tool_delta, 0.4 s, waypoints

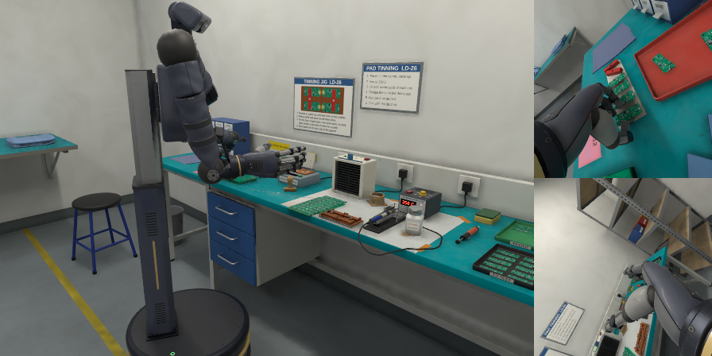R 49 220 1071, 60 -15 79, 80 2 -60, 96, tips 15 -12 123, 21 106 124, 4 106 125, -13 107 122, -28 104 102. L -261 562 2205, -2 100 3, 71 4 -70, 15, tips 17 -26 106, 17 -68 108, 6 -44 74, -10 -40 66, -21 -39 60. Base. Camera 579, 0 28 96, 100 1 0

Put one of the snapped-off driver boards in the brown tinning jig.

R500500501 L501501513500500501499t500500501i499501500m500501500r500500499l500500500
